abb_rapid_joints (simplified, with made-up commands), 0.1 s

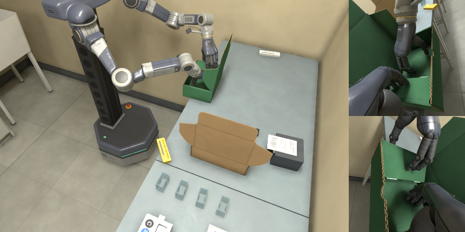R joints 21 65 -69 62 71 -61 -23, 611 -36 897, 1 -1 -100, 56 83 -1, 70, tips 15 4 124, 21 89 125, 4 89 125, -12 89 122, -28 91 108. L joints 28 59 -53 73 65 -75 -27, 592 99 948, 2 -3 -100, -57 82 -4, 64, tips 16 -13 125, 21 -88 127, 4 -95 126, -12 -95 121, -28 -94 107. Torso joints 576. Base. Camera 880 -1022 1783, -26 61 -74, 92 40 0
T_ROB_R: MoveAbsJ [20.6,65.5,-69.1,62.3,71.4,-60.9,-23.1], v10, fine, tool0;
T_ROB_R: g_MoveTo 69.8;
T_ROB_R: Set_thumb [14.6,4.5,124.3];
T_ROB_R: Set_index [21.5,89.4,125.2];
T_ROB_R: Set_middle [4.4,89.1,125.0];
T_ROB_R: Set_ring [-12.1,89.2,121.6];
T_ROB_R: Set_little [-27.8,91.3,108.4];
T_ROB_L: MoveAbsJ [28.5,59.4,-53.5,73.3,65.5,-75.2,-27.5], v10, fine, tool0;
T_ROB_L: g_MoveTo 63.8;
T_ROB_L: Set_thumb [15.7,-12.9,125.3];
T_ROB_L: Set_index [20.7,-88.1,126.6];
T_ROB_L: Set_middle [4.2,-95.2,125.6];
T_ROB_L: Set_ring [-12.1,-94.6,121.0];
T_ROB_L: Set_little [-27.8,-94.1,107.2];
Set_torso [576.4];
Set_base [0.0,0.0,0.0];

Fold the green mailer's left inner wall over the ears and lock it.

T_ROB_R: MoveAbsJ [18.9,65.5,-70.1,59.4,71.6,-62.6,-23.4], v150, fine, tool0;
T_ROB_R: g_MoveTo 70.2;
T_ROB_R: Set_thumb [14.7,4.5,124.3];
T_ROB_R: Set_index [21.8,88.0,125.3];
T_ROB_R: Set_middle [5.2,90.9,127.9];
T_ROB_R: Set_ring [-12.1,89.4,121.6];
T_ROB_R: Set_little [-27.7,91.5,108.9];
T_ROB_L: MoveAbsJ [25.4,62.6,-52.5,63.8,72.4,-79.0,-42.2], v400, fine, tool0;
T_ROB_L: g_MoveTo 18.3;
T_ROB_L: Set_thumb [17.6,-47.1,116.6];
T_ROB_L: Set_index [20.2,-67.3,124.0];
T_ROB_L: Set_middle [4.2,-80.8,124.5];
T_ROB_L: Set_ring [-12.1,-86.1,122.0];
T_ROB_L: Set_little [-27.8,-87.7,109.1];
Set_torso [575.2];
